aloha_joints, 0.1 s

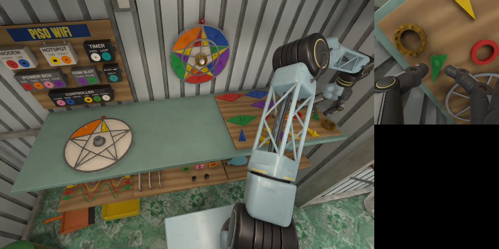R joints 27 57 -50 72 43 70 -134, 553 -656 61, 0 0 -100, 56 83 0, 29, tips 0 -27 176, 30 122 160, 0 25 178, -30 122 160. Torso joints 334. Base. Camera 17 188 723, 65 -13 -75, -19 -98 0
[0.479, 0.989, -0.869, 1.249, 0.750, 1.226, -2.338, 0.19, 0.000, -0.027, 0.176, 0.030, 0.122, 0.160, 0.000, 0.025, 0.178, -0.030, 0.122, 0.160, 0.334, 0.000, 0.000, 0.000]

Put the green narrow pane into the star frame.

[0.476, 1.008, -0.869, 1.250, 0.757, 1.218, -2.329, 0.13, 0.000, -0.023, 0.176, 0.030, 0.125, 0.157, 0.000, 0.021, 0.178, -0.030, 0.125, 0.157, 0.334, 0.000, 0.000, 0.000]
